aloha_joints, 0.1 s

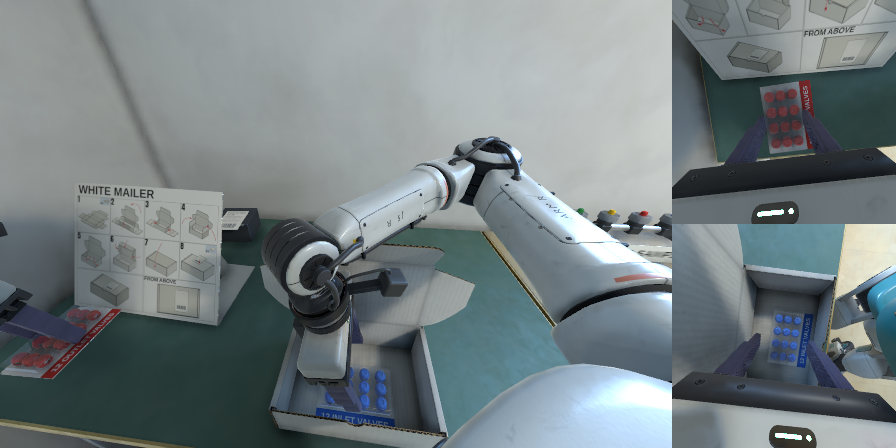R joints 100 35 -96 131 -77 98 -136, 281 -165 78, -10 -23 -97, -78 62 -7, 86. L joints 110 39 -121 72 -66 64 -10, 613 267 84, 20 -14 -97, -59 -81 0, 67. Torso joints 286. Base. Head -32 33. Camera 146 -47 475, 71 -44 -55, -53 -85 0
[1.929, 0.673, -2.119, 1.260, -1.160, 1.124, -0.173, 0.52, 1.742, 0.620, -1.672, 2.282, -1.346, 1.704, -2.375, 0.67, 0.286, 0.000, 0.000, 0.000, -0.554, 0.581]

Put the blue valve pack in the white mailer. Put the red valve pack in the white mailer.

[1.931, 0.673, -2.119, 1.260, -1.159, 1.126, -0.173, 0.46, 1.840, 0.606, -1.593, 2.281, -1.192, 1.751, -2.352, 0.67, 0.285, 0.000, 0.000, 0.000, -0.554, 0.581]
